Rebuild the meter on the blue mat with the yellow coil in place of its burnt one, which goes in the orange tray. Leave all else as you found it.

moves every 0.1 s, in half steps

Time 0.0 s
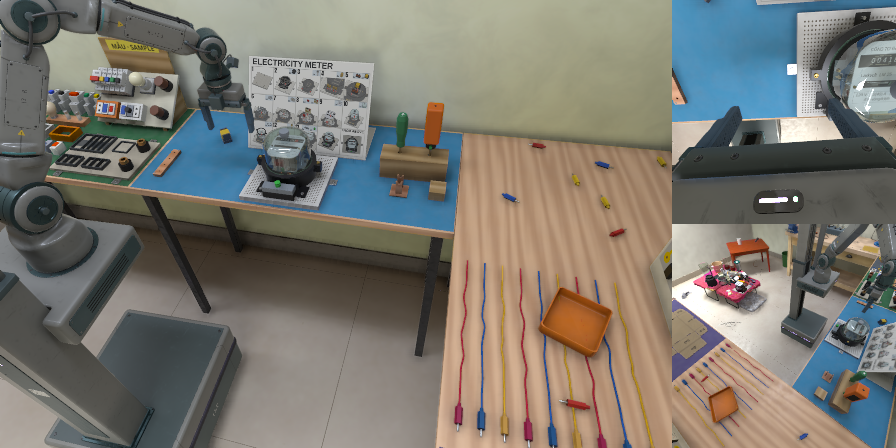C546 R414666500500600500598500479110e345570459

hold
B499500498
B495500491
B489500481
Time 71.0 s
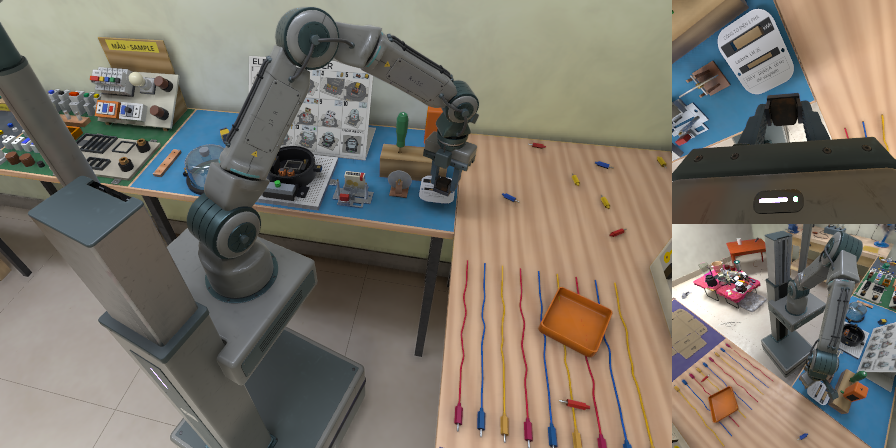C546 R557682447499600500580501441041e481580435

R601508404501514498500e574544475
R599510400501514498500
R592510395500514500500
R587510392500512500500
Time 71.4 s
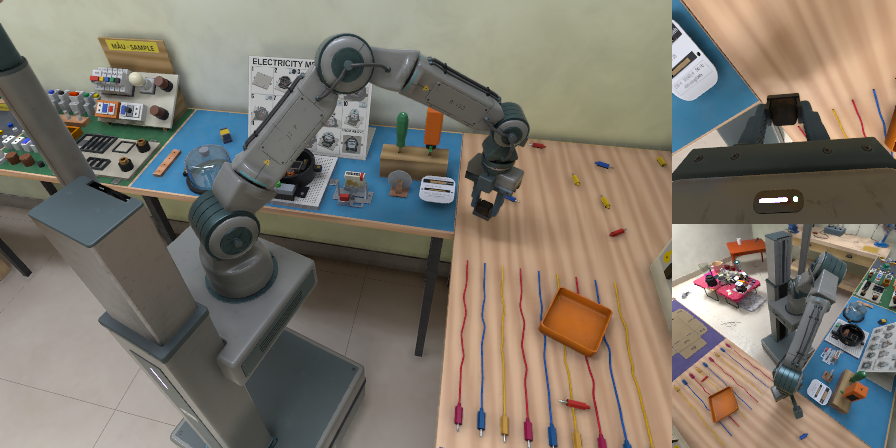C546 R577685426499600500574501433041e497590429

R583510387501512498500
R578510384499514497500
R573508380498514499500
R567508379500512500500
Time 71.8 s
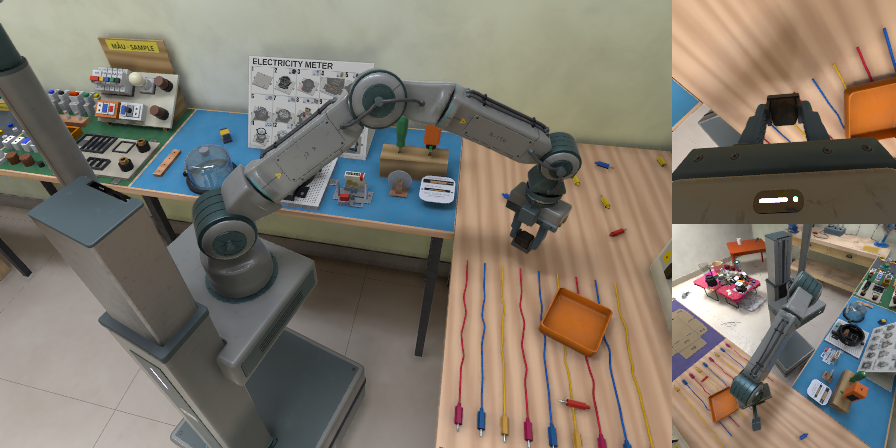C546 R594687402499600500567501426041e511601415

R562510375501512498500
R558510375501512498500
R549508384498512499500
R541508395498510499500
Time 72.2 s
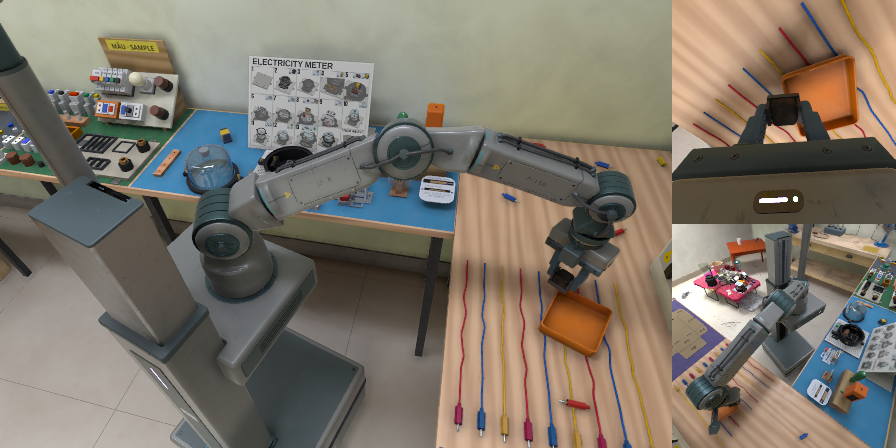C546 R605689376499600501561501421041e521616397

R529504421501508498500
R520502446501504498500
R510500475
hold
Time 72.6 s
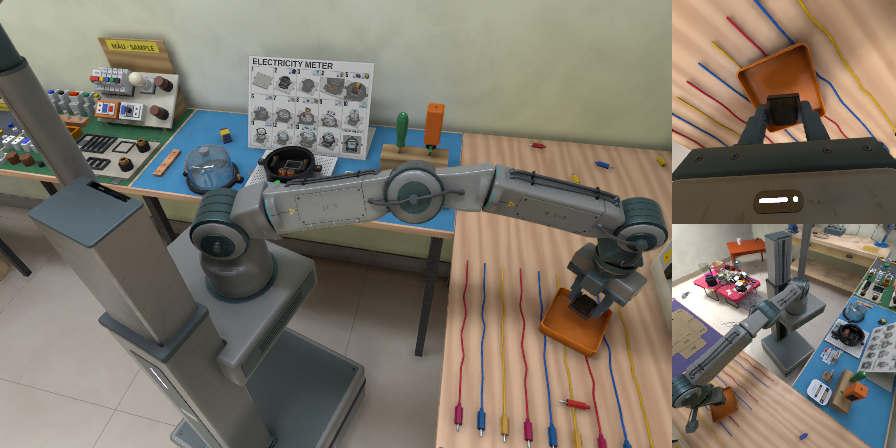C546 R610690364500600501558501418041e525627385

hold
hold
hold
R502512504
R503528507
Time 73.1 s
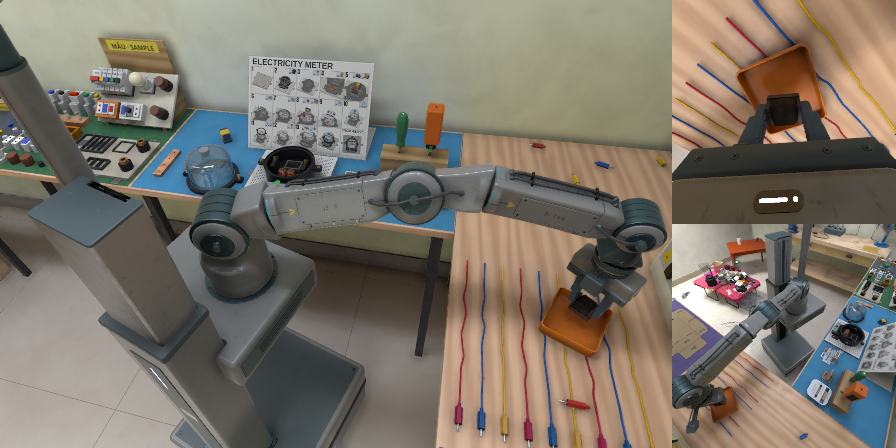C546 R610692364500600501558501418041e525628385

R503542507500502500500
R501542503
R500534500
R500524500
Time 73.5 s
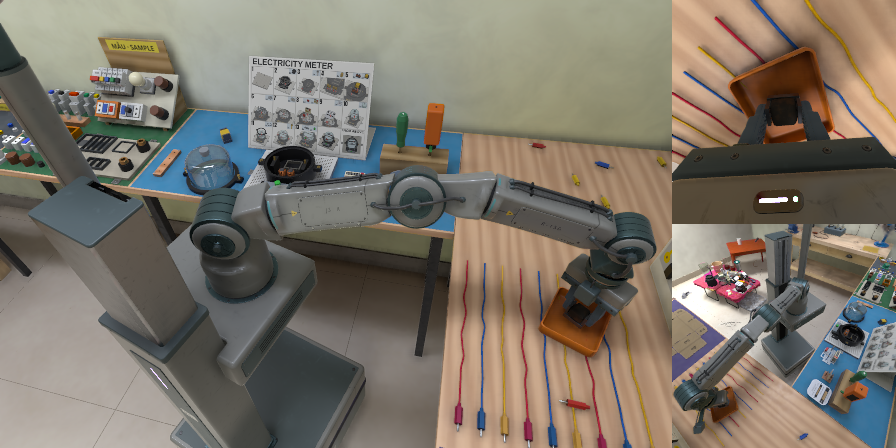C546 R610700365500600501557501418041e525631386

R500518500
R500516500
R500510500
hold
hold
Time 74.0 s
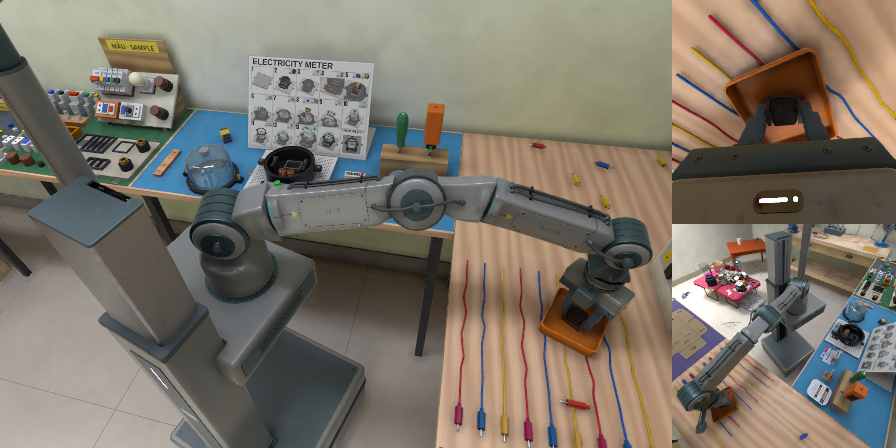C546 R610703365500600501557501418041e526632386

R500504500500500500510
R500504500500500500506
hold
hold
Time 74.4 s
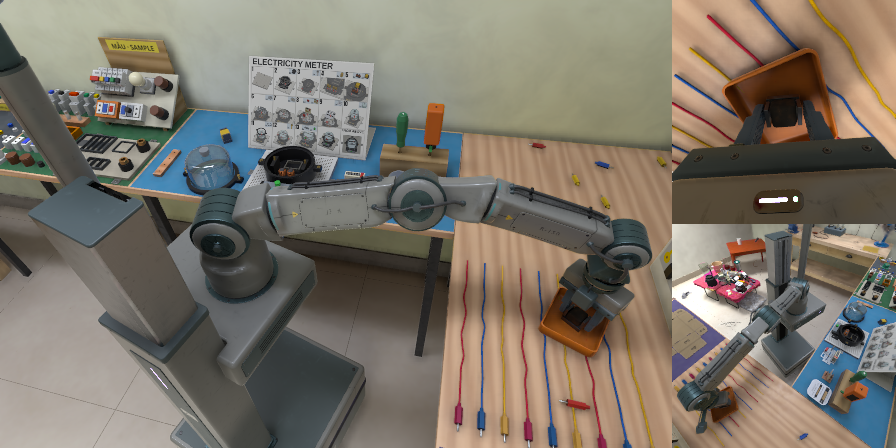C546 R610703365500600501557501418047e526633386

R499494502
R499478502
R496460502
R485452512
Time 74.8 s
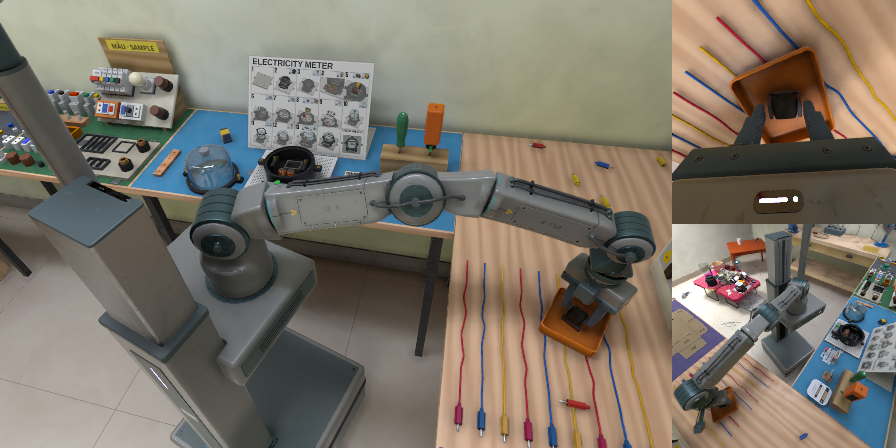C546 R610698365500600501557501418047e525630387

R469458525500500500513e481426550
R447470546
R427484562500502500500
R410492572
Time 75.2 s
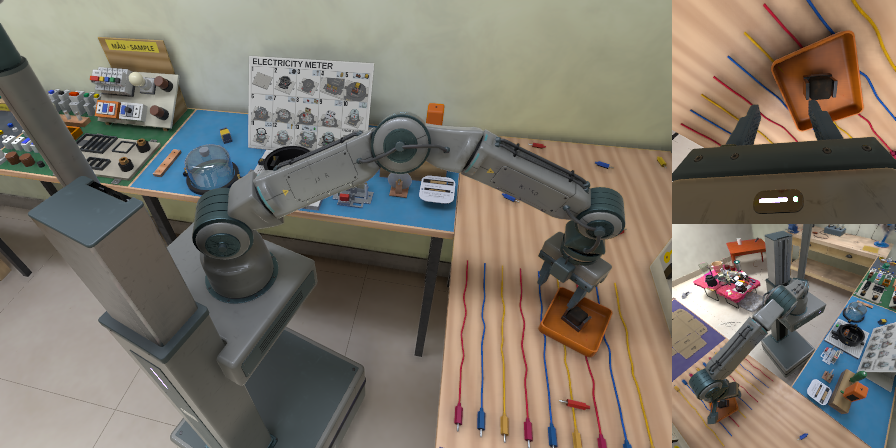C546 R598693376501600501557500417060e519611400

R398494581499504502500
R390494588
R387492593
R388492591499502502500e419426564
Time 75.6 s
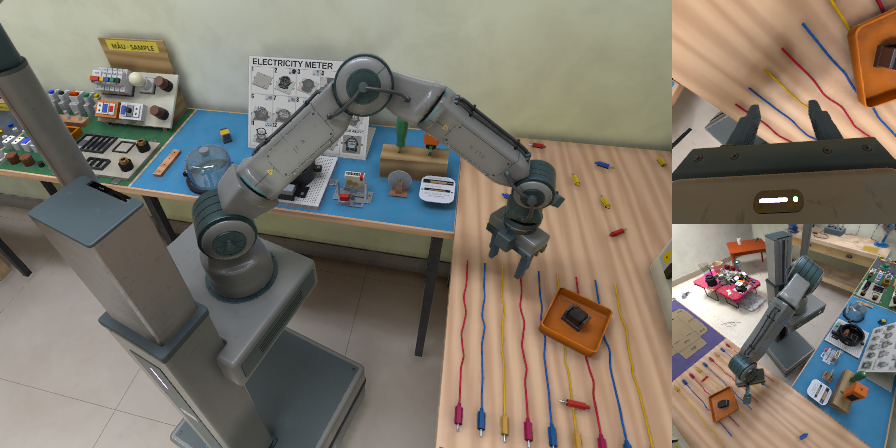C546 R576691394501600500555500417060e504591414

R388494591501504503500e418436558
R388494591501504503500
R388494591499504502500
R388492591
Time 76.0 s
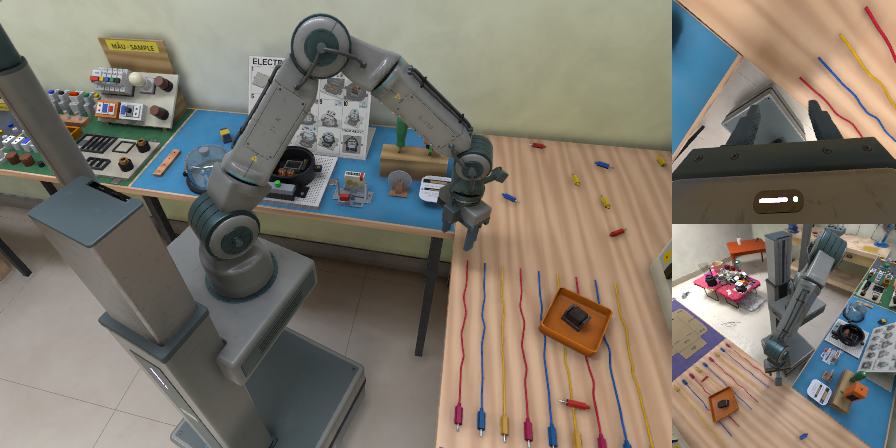C546 R553690413501600500553500415060e486578425

R388492591501502503500
R391492591501504503500
R391494591
R390494592500502500500e415470515
